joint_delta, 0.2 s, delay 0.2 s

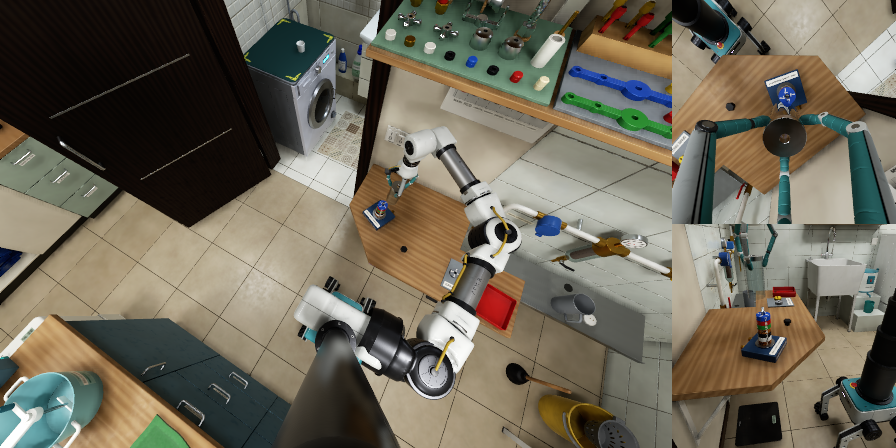R joints 90 14 -88 65 -91 91 -144, 603 35 1080, 0 0 -100, 97 26 0, 50, tips 0 -30 198, 28 17 199, -27 17 199. Torso joints 478. Base. Camera 28 24 1977, 31 18 -93, 48 -88 0

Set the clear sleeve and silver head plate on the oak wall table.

R450547482442473446476485t500532490i457473481m541476482 B500500500
